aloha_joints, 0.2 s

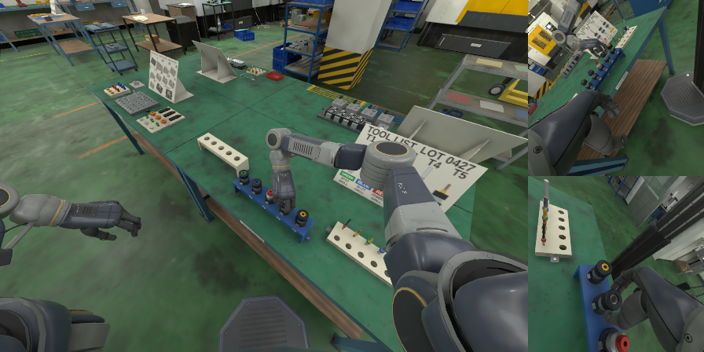R joints 15 79 -99 56 109 -106 -141, 452 -119 146, -1 0 -100, -100 -6 1, 40, tips 15 19 124, 23 74 125, 6 74 125, -10 40 66, -21 39 60. L joints 94 61 -71 96 99 -101 -73, 340 374 225, 0 0 -100, -25 97 0, 40, tips 15 -19 124, 24 -74 125, 7 -74 125, -10 -40 66, -21 -39 60. Torso joints 706. Base. Camera 111 -5 713, 64 -6 -77, -9 -100 0
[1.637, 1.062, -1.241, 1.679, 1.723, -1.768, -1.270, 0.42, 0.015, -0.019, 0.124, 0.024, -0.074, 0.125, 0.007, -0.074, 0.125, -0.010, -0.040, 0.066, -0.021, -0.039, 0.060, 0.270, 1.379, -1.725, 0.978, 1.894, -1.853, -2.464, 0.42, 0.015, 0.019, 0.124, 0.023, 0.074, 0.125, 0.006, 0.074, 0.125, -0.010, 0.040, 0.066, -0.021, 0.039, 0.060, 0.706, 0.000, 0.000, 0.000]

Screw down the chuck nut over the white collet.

[1.636, 1.062, -1.241, 1.679, 1.723, -1.768, -1.270, 0.42, 0.015, -0.019, 0.124, 0.024, -0.074, 0.125, 0.007, -0.074, 0.125, -0.010, -0.041, 0.066, -0.021, -0.039, 0.059, 0.270, 1.379, -1.724, 0.977, 1.894, -1.853, -2.464, 0.21, 0.017, 0.043, 0.118, 0.022, 0.062, 0.123, 0.006, 0.062, 0.122, -0.010, 0.040, 0.064, -0.021, 0.039, 0.058, 0.706, 0.000, 0.000, 0.000]
